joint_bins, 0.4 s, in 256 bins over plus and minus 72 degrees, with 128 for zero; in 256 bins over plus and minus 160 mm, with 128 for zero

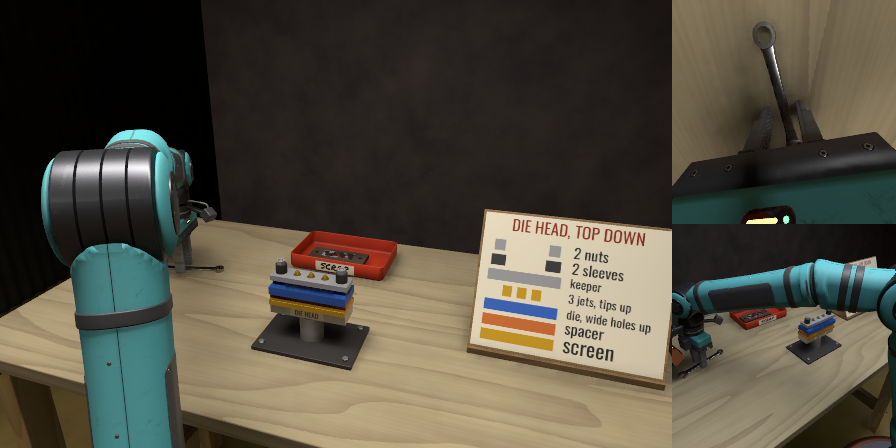R joints -6 13 93 -1 73 -71, 779 78 15, 1 -1 -100, -98 22 -1, 32. Base. Camera -254 -149 519, 92 -11 -38, -12 -99 0

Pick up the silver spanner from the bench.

128 128 128 128 128 128 1 128 128 128
